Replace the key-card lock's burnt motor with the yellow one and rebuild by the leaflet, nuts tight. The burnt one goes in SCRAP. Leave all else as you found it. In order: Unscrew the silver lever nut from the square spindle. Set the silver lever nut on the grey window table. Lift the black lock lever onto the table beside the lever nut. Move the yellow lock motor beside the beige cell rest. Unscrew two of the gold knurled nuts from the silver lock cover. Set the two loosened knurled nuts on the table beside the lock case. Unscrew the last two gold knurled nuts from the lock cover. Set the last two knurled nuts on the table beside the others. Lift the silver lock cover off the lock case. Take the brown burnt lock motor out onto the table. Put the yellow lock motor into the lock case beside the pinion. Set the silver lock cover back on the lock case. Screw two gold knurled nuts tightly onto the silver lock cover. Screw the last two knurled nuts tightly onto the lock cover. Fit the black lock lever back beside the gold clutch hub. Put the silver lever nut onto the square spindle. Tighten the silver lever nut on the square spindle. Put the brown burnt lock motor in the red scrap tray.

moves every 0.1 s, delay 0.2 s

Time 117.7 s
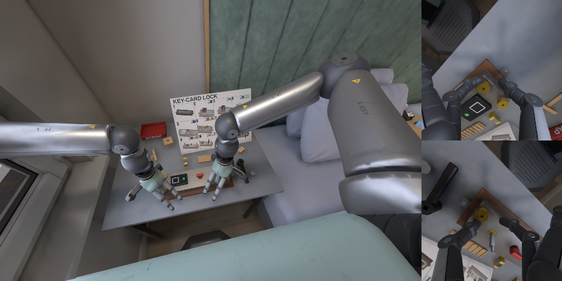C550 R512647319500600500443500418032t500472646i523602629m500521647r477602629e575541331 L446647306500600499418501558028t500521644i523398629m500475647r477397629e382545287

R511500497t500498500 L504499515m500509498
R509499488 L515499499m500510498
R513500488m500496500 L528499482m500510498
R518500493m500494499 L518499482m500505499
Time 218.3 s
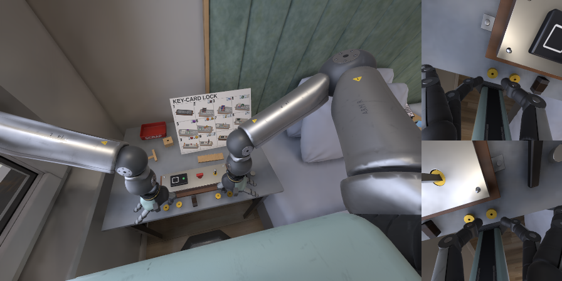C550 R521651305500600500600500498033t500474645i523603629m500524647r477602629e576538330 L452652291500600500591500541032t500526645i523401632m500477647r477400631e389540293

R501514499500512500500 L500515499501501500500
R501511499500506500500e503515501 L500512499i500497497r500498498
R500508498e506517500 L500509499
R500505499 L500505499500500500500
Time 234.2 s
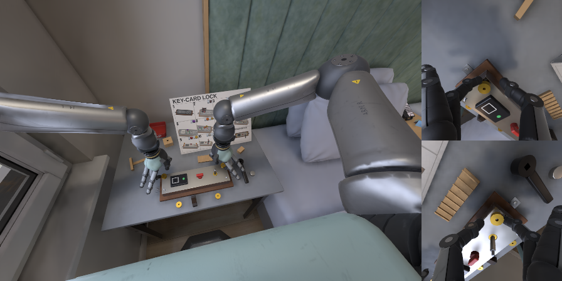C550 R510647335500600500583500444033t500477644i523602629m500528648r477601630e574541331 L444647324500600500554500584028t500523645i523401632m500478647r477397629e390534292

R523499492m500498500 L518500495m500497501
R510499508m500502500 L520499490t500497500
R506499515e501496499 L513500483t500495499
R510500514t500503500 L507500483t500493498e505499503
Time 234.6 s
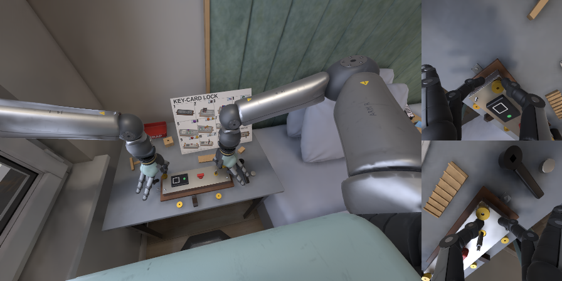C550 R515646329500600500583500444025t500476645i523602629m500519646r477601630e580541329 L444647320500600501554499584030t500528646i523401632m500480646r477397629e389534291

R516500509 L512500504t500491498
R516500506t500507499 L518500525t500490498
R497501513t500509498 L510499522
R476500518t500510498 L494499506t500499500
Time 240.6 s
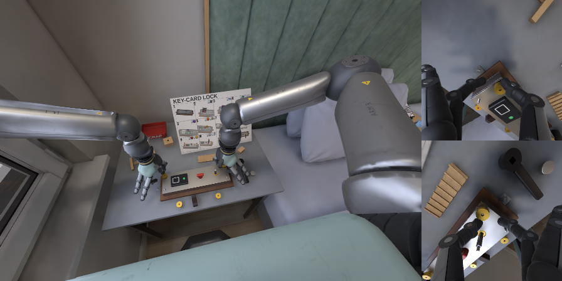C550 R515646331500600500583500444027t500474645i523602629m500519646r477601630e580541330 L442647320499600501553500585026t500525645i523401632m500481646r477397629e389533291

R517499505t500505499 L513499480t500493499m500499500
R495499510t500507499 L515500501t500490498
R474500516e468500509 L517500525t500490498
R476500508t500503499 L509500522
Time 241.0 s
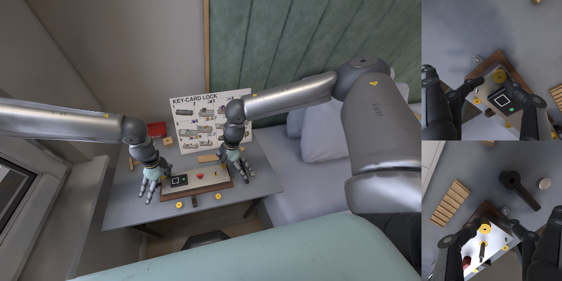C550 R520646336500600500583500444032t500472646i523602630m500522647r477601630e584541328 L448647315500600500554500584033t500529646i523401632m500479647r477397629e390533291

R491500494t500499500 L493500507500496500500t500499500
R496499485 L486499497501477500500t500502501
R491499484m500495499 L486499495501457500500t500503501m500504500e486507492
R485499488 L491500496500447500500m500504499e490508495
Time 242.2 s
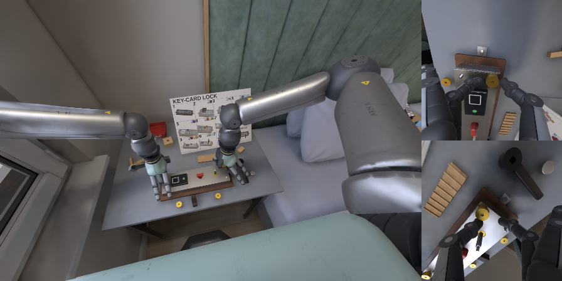C550 R515646331499600500584500445028t500475645i523602629m500520646r477601630e579541330 L447647321500600500476500597027t500523645i523401632m500478647r477397629e389538293

R499499502500471500500
R500498499500482500500t500501500
hold
hold
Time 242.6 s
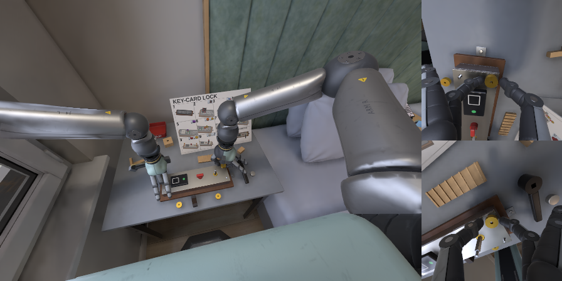C550 R514647335500600500598500482028t500476645i523602629m500522647r477601630e577539330 L447647321500600500476500597027t500523645i523401632m500478647r477397629e389538292

hold
Rt500503500m500496500
Rt500505500m500495500
Rt500505500m500495500
Rt500506498m500490496r500501499
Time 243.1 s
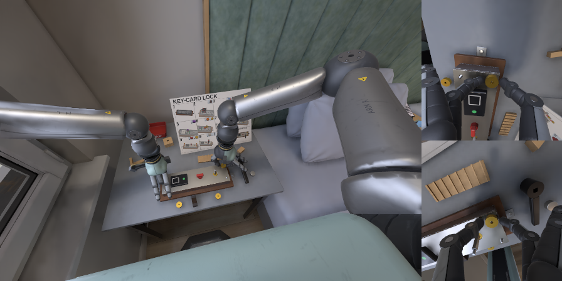C550 R514647335500600500599500488026t500477645i523602629m500521647r477601630e577539330 L447648321500600500476500597027t500523645i523401632m500478647r477397629e389538292

Rt500518492i500497502m500472486r500498502
Rt500527486i500494505m500459475r500495504
R500499499500506500500i500494505m500462477r500492506 L500499499500492500500
R500499499500516500500t500527486i500494505m500460476r500493505 L501499499500478500500
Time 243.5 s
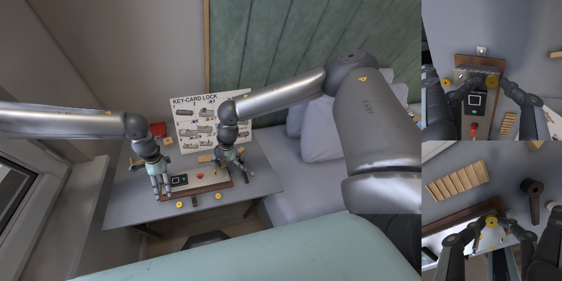C550 R514647335500600500599500487019t500481644i523600631m500517646r477600632e577539330 L447647321500600500476500597027t500523645i523401632m500478647r477397629e389538292

R501499499501523500500i500494505r500493505 L501500498500476500500
R501499499501525500500i500493505r500493504 L501500499500487500500
R501499499500520500500r500493504 L500499499
Rm500460475r500493504
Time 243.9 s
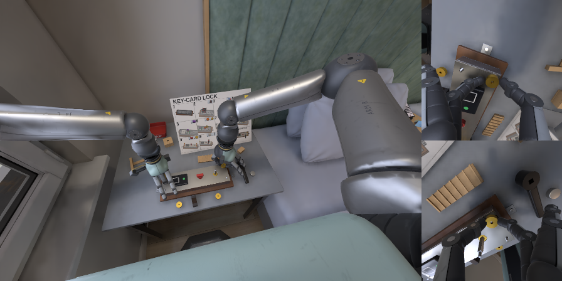C550 R514647335500600500593500463018t500481644i523593637m500517646r477591638e578540330 L447648321500600500452500588027t500523645i523401632m500478647r477397629e389540292

Rt500527486i500497502m500459475r500493504
Ri500496502r500493504
hold
Lt500496500i500497497m500504500
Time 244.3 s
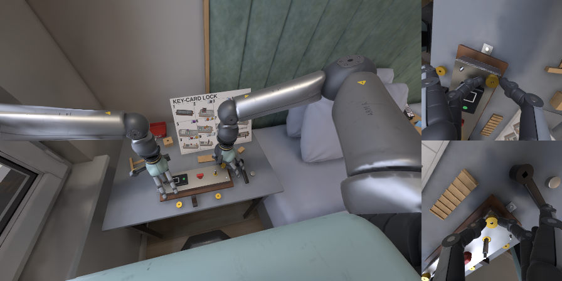C550 R514647335500600500588500452018t500481644i523588640m500517646r477582643e578541330 L447648321500600500451500587027t500523645i523401632m500478647r477397629e389540292

Ri500496502 Lt500495500m500505500
Lt500497500m500502500
Lt500492497i500498498m500511496r500502502
Ri500497501 Lt500482492i500501500m500526487r500506505
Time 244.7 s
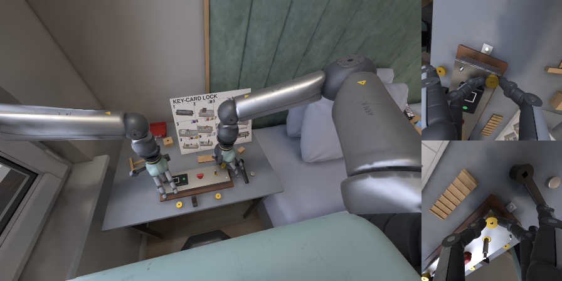C550 R514647335500600500588500452018t500481644i523583643m500517646r477579645e578541330 L447648321500600500451500587022t500521645i523401633m500481647r477397629e389540292

Lt500474487i500503503m500537479
R501499499500505500500i500497501 L501499499500506500500t500474487i500504503m500536479r500506505
R501499499500512500500 L501498499500516500500t500472485i500504503m500539476r500506505
R501499499501517500500 L502498499500523500500i500504503m500539475r500506505
R501499499501519500500 L503498499500525500500i500505503r500507505
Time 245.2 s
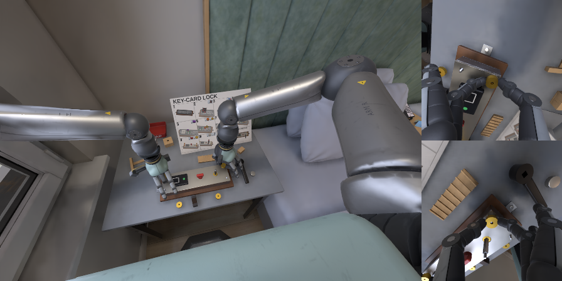C550 R514647335500600500586499450018t500481644i523579644m500517646r477579645e578541330 L447648321500600500454500589018t500519644i523406636m500484645r477403634e389540292

R500499499500515501500 L503498499501520500500i500503502m500538477r500504503
Rm500461476 L503498499501511500500
Li500503502m500538476r500501501
hold
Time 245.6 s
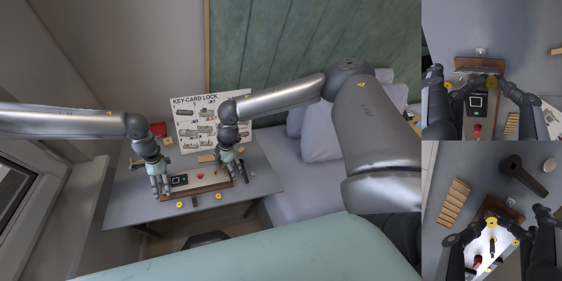C550 R514647335500600500572500430017t500482644i523579645m500516646r477579645e579543330 L447648321500600500484500599017t500519644i523411640m500484645r477410639e390539292

hold
R501499499501508500500t500526487m500461477e498498500 L501498499500509500500
R501499499501516500500 L501498499500516500500e503494501
R501499499500519500500 L502498499500519500500
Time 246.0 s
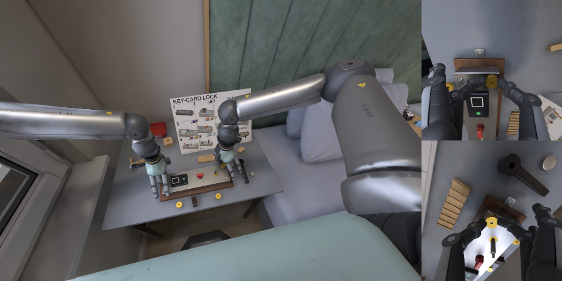C550 R514647335500600499571500430017t500482644i523579645m500516646r477579645e579543330 L447648321500600500487500599017t500519644i523413642m500484645r477411640e390538292

R501499499500518500500 L502498499500518500500
R501499499500511500500 L501498499500511500500
Lm500539475
hold
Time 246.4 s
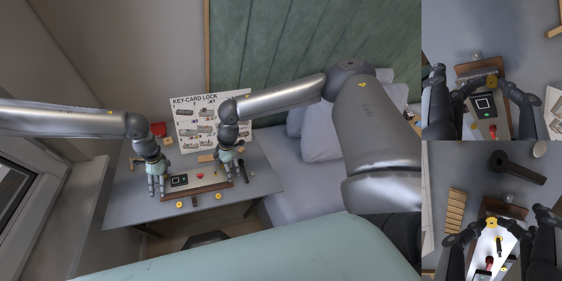C550 R514647335500600500552500414017t500482644i523579645m500516646r477579645e579543330 L447647321500600500511500599017t500519644i523414642m500484645r477411640e391536293

R500499499501501500500
hold
Rm500462478
Lt500478490m500531483
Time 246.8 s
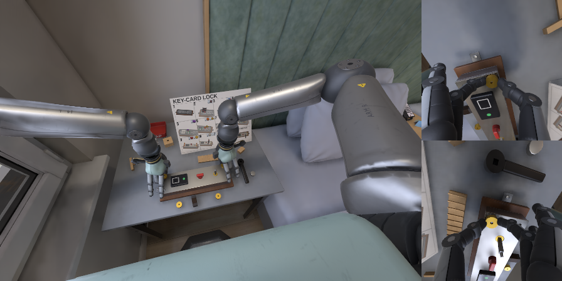C550 R514647335500600500549500413017t500482644i523579645m500516646r477579645e579543330 L447647321500600500514501599017t500519644i523414642m500484645r477411640e391536293

Lt500492497m500512496
Lt500501500m500500501
Lm500500499
L500499498500501500500t500501500m500500499
Lm500500499
Lt500502500m500498500
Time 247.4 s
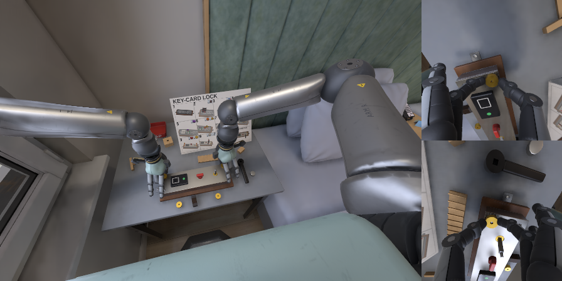C550 R514647335500600500549500413017t500482644i523579645m500516646r477579645e579543330 L447647321500600500515500599021t500521644i523414642m500482646r477411640e391536293

Lt500503500m500497500
Lt500503499m500498500
hold
R501499499500502500500 L500498500t500501500i500492495m500498500r500493495
R501499499500508500500 L500493500t500501501i500488491m500497501r500490492
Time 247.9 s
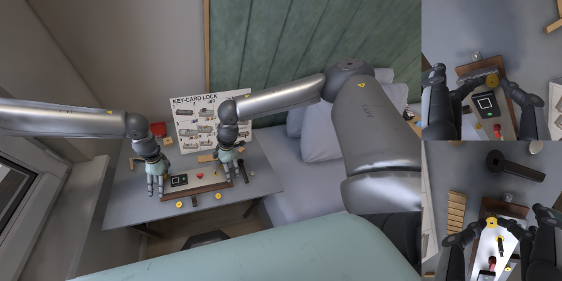C550 R514647335500600500549500413017t500482644i523579645m500516646r477579645e579543330 L447647321500600499515501599026t500524644i523414642m500480646r477411640e391536293

R500499499500515500500 L500488500i500489491r500491493
R500499499500519500500 L500490499i500492493r500493494
R500499499501518500500 Li500494495r500493494
R500499499501512500500 Li500495496r500493494
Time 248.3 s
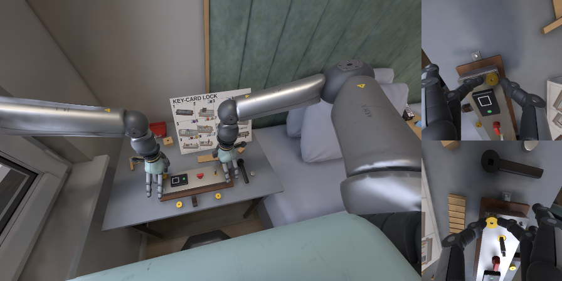C550 R514647335501600500539500408017t500482644i523579645m500516646r477579645e579544330 L447645321500600499515501599030t500525644i523404635m500477646r477405636e390535292

Lr500496496
Lr500496496
Lr500498498
R500499499500502501500
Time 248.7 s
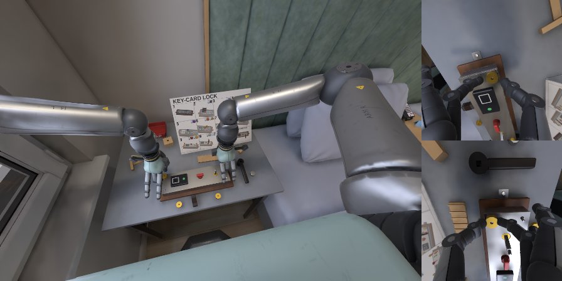C550 R514647335501600500523500403017t500482644i523579645m500516646r477579645e579545330 L447644321500600499515501599031t500525645i523398630m500477647r477399631e390534292

R500499499500508501500
R500499499500515500500
R500499499500519500500
R500499499501518500500
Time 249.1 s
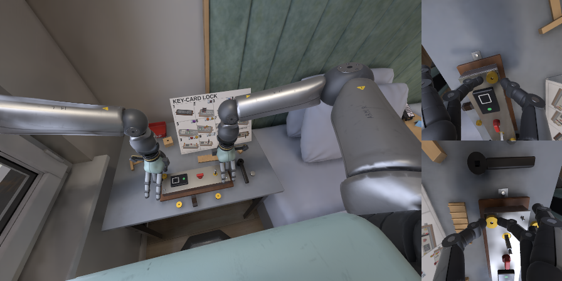C550 R514647335500600500518500402017t500482644i523579645m500516646r477579645e580545330 L447644321500600499515501599031t500525645i523398629m500477647r477397629e390534292

R501499499501512500500
hold
hold
Rt500520491m500470485
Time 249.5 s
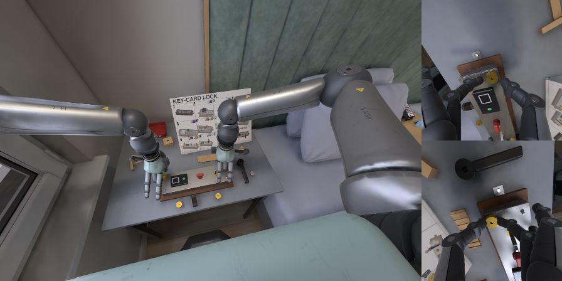C550 R514647335500600500496500400017t500482644i523579645m500517646r477579645e581546330 L447644321500600499515501599031t500525645i523398629m500477647r477397629e390534292

Rt500507497m500489496
Rt500499500m500500501
Rm500501500
hold
Rt500500499m500500499
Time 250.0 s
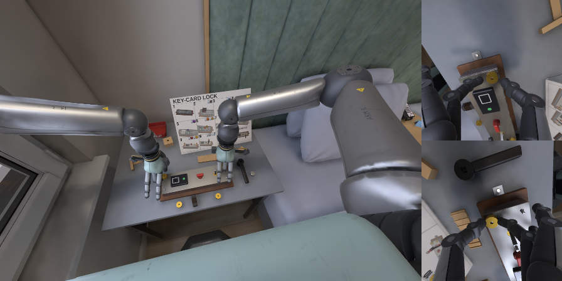C550 R514647335500600500495500400020t500480644i523579645m500518646r477579645e581546330 L447644321500600499515501599031t500525645i523398629m500477647r477397629e390534292

Rt500498500m500502500
Rt500496500m500503500
hold
Rt500498500i500506497m500502500r500506497
R500498499i500513493m500502500r500513492
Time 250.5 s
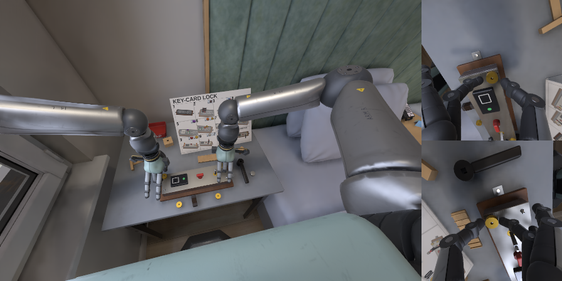C550 R514647335500600500495500400026t500477644i523579645m500521646r477579645e581546330 L447644321500600499515501599031t500525645i523398629m500477647r477397629e390534292

R499492499t500499500i500514492r500514492e497492500
R499487499t500499501i500513491r500513491e496484499
R499490499i500511492m500501500r500511491
R500496499i500509493r500507494
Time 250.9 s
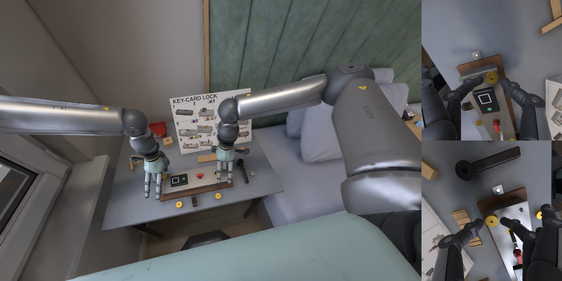C550 R514644335500600500495500400030t500476644i523591638m500523646r477592638e580545330 L447644321500600499515501599031t500525645i523398629m500477647r477397629e390534292

Rr500509493
Ri500503497
R500498499r500503497 L500498499
R500489498500499500500r500501499 L500490499
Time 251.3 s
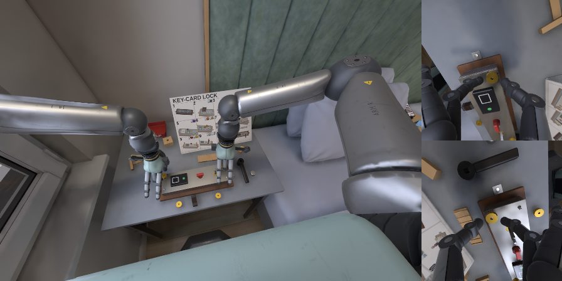C550 R514642335500600500495500400032t500475645i523601630m500524646r477600631e580541330 L447643321500600500515501599031t500525645i523398629m500477647r477397629e390534292

R499481495500495500500e497481498 L503482496501503500500
R495483485500480500500i500501500e491476499 L512483485501515500500
R491489473500464500500e487481500 L523488474500527500500
R489496467500456500500e484489501 L530494467500534500500
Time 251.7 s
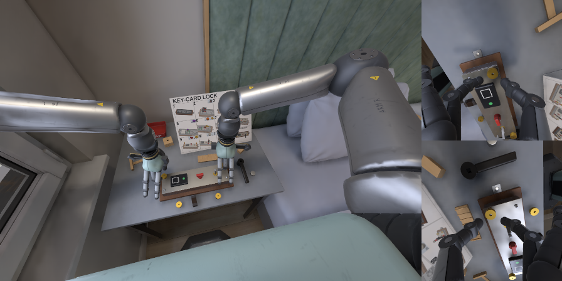C550 R514638334500600500501500400032t500475645i523602629m500524646r477602629e580538329 L448639320500600500519500598031t500525645i523398629m500477647r477397629e390532291

R489498466500455500500 L532499464500537500500
R489500465499455500500 L528507461499538500500e523499514
R490502465499455500500 L522515460499536500500e523505515
R495508465499455500500e485509505 L513523470500527500500
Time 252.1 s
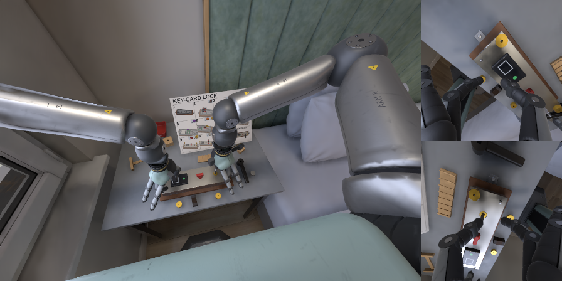C550 R509636320500600501562500422032t500475645i523603629m500524646r477602629e574532329 L460637305500600500566500575031t500525645i523398629m500477647r477397629e396528294

R499514468500456500500 L506527480500518499500
R501522476500465500500 L502524491500509499500
R502526484500475500500 L500518497
R502523491500486500500 L500510499
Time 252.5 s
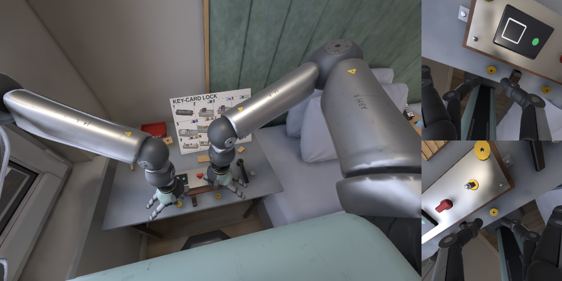C550 R507642306500600500597500476032t500474645i523603629m500524646r477602629e566534331 L465648294500600500588500547031t500525645i523398629m500477647r477397629e404533300

R501518497 L500502499500500500500
R500510499
L500499499
hold
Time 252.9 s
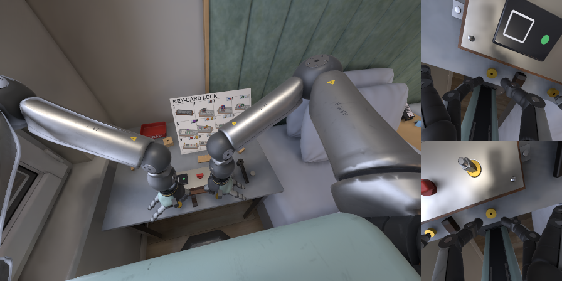C550 R508651303500600500600500493032t500475645i523603629m500524646r477602629e562542333 L465652294500600500589500546031t500525645i523398629m500477647r477397629e405537301

hold
R500507499500501500500 L500508499500498500500
R500514499 L500515499500497500500
R500516499499501500500 L500516499500497500500
R500513500500501500500 L500513499
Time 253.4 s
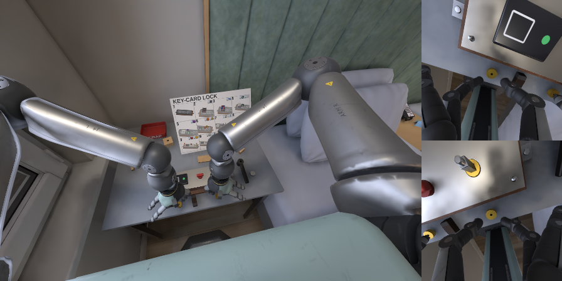C550 R508652303500600500600500492032t500475645i523603629m500524646r477602629e562544333 L465653294500600500588500547031t500525645i523398629m500477647r477397629e405539302

R500510499 L500510499
R500506499 L500507499
R500503499
L500501499
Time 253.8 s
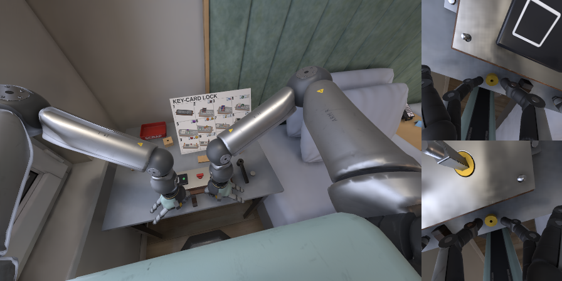C550 R508659303500600500600500491032t500475645i523603629m500524646r477602629e561549333 L465659294500600500587500549031t500525645i523398629m500477647r477397629e406544303

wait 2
Rt500502500m500499500 Lt500499500m500502500
Rt500506500m500495500 Lt500496500m500505500
hold
Rt500505500m500495500 Lt500496500m500505500
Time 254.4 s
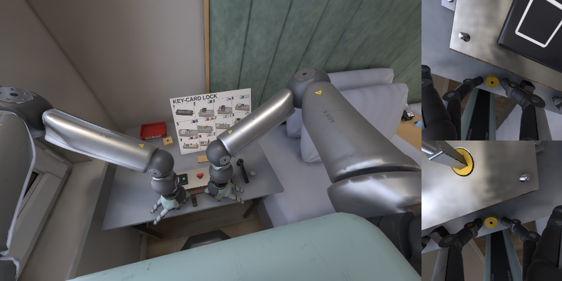C550 R508660303500600500600500491031t500475645i523603629m500524646r477602629e561549334 L465660294500600500587500549030t500525645i523398629m500477647r477397629e406545303

Rt500502500m500499500 Lt500496500
Rt500505498i500499501m500493498r500498502 Lt500497499i500501501m500505498r500501501
Rt500509496i500495504m500487495r500494505 Lt500493498i500505504m500511496r500506505
Rt500511496i500492507m500484494r500494505 Lt500490497i500506505m500516494
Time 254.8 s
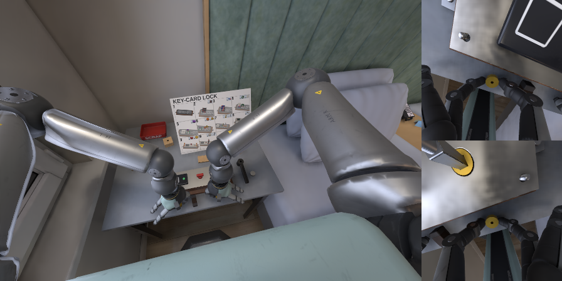C550 R508660303500600500600500491022t500480645i523603629m500520647r477602629e561549334 L465660294500600500587500549022t500521645i523398629m500482647r477397629e406545303

Rr500494505 Li500506505r500506505
R500497499i500494505r500494505 L500497499t500490496i500506505r500506505
R500496499i500493505r500493505 L500496499i500507505m500515495r500506505
R500497499r500493505 L500496500i500507505r500507505
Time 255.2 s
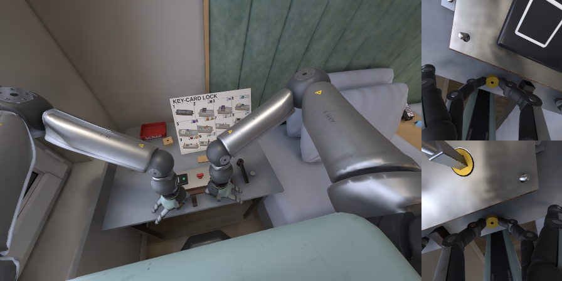C550 R508660303500600500600500491019t500481644i523597635m500518646r477597634e561549334 L465660294500600500587500549019t500520645i523403634m500484646r477403634e406545303

Li500507504r500506504
Ri500497502r500495503 L500499499t500491497i500507504m500516494
R500499499i500496502r500497502 Li500507504r500504502
R500497499 L500498499i500507504r500504502
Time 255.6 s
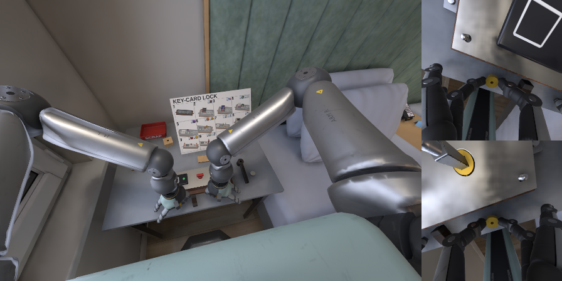C550 R508659303500600500600500491019t500481644i523590639m500518646r477589640e561549334 L465659294500600500587500549018t500519644i523411640m500483646r477411640e406544303

R500488499i500497501r500498501 L500488499r500504502
R500477500500502500500i500496502r500499500 L501477499500498500500r500504502
R500465502500508500500i500495503e508472497 L501469500500492500500r500504502e496475494
R499457506500517500500i500495503r500498501e512467495 L500467501500483500500e495474492
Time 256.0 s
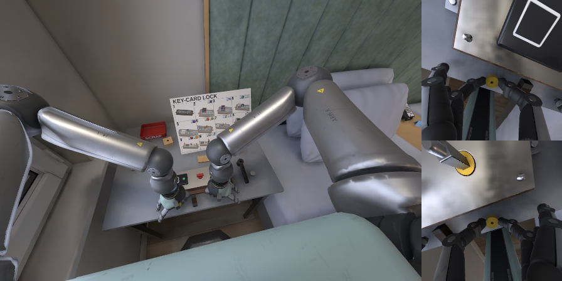C550 R508657303500600500600500491019t500481644i523585642m500518646r477586642e562547333 L465657294500600500587500549018t500519644i523419644m500483646r477415642e405542302

R500459517500531500500i500497501r500496502e518471493 L499471505500469500500i500501500r500503501e493481492
R502468526500542500500e522480493 L499478507500458500500e492489493
R512480530500545500500 L498483510500453501500i500501500r500503501e492493495
R522490528500542500500i500498501r500497501 L496485512500451501500e492496495
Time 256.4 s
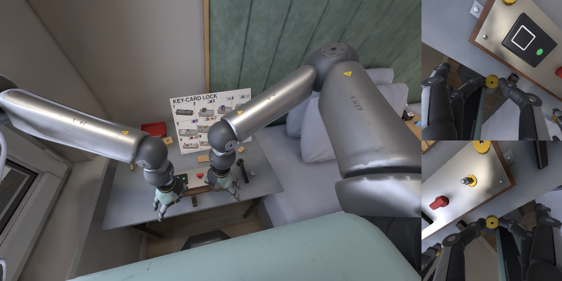C550 R508640307500600500594500465019t500482644i523580645m500518646r477583643e567535332 L465644295500600500571500571018t500519644i523421645m500483646r477419644e403532299

R524497520500532500500 L495487513500451500500e488496493
R518499513500523499500 L491489512500452500500e487498492
R509499506500512499500m500484494r500498501 L486491509500452500500e485500491
R502499501 L482495508500452500500e483503490
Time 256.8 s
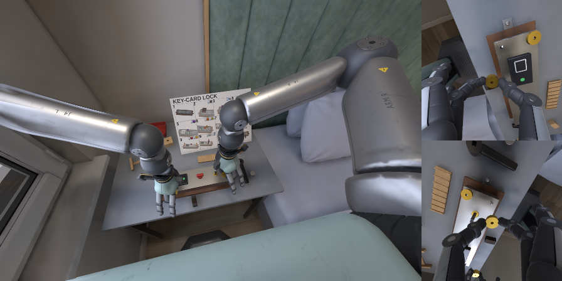C550 R515635318499600500557500418019t500482644i523578645m500518646r477579644e580532328 L463638300500600500507500600018t500519644i523422645m500483646r477422645e399530296

R500500499501500500500 L481498506500451500500e481504489
L481499504500452500500
R500499499 L482499504500454501500
L484499503500459501500
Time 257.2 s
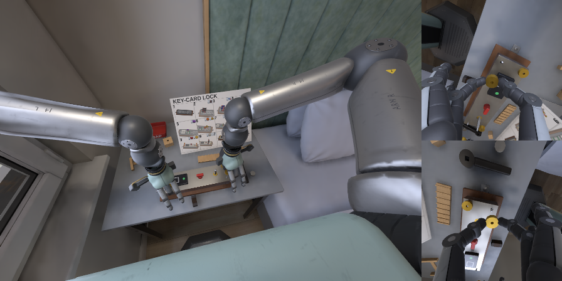C550 R517635320500600500548500412019t500481644i523577645m500518646r477578645e583533327 L457635304500600500439500579018t500519644i523422645m500483646r477422645e392531292

L490499502500474500500
hold
hold
hold
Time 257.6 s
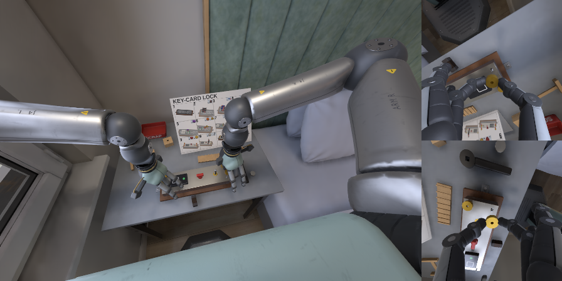C550 R517635320500600500548500412019t500481644i523577645m500518646r477577645e583533327 L450635306500600500406500533018t500519644i523422645m500483646r477422645e386533288

hold
R500507499 L500508499
R500515500 L500516499
R500517500 L500517499e503509505
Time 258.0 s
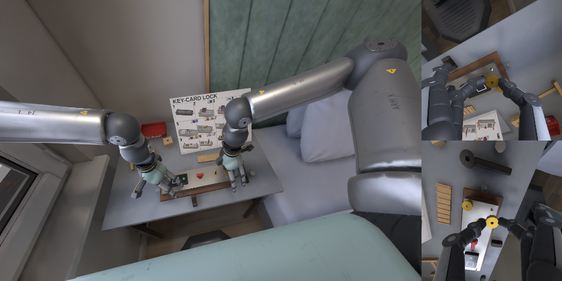C550 R517635320500600500548500412019t500481644i523577645m500518646r477577645e583533327 L450635306500600500405500532018t500519644i523422645m500483646r477422645e385533288

R501515499500501500500 L500515499
R501511499 L500511499
R500508499 L500508499
R500505499 L500505499
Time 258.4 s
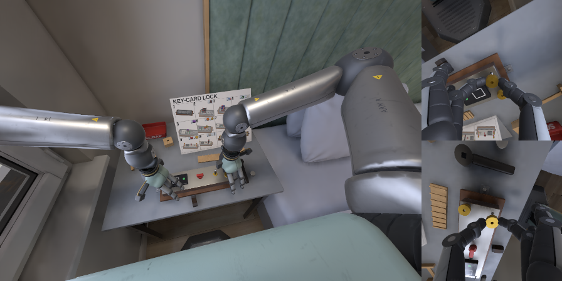C550 R517642320500600500548500412019t500481644i523577646m500518646r477577645e581538329 L450643306500600500405500532018t500519644i523422645m500483646r477422645e387537290

R500505499 L500505499
R500504499 L500504499
R500503499 L500503499
R500502499 L500502499
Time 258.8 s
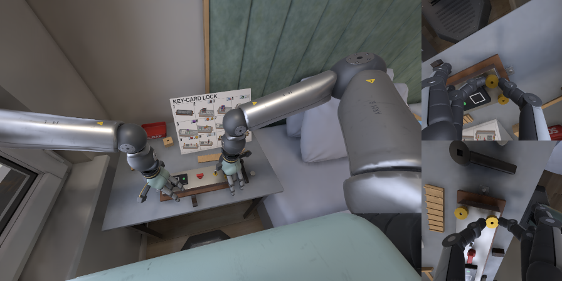C550 R517645321500600500548500412019t500481644i523577646m500518646r477577645e581540329 L450646306500600500405500532018t500519644i523422645m500483646r477422645e387540291

R500501499500503500500 L500502499500503500500
R500500499500521500500 L500501499500518500500
R500500499500541500500 L500500499501535500500
R501500499501550500500e502506500 L500500499501544500500e503493501
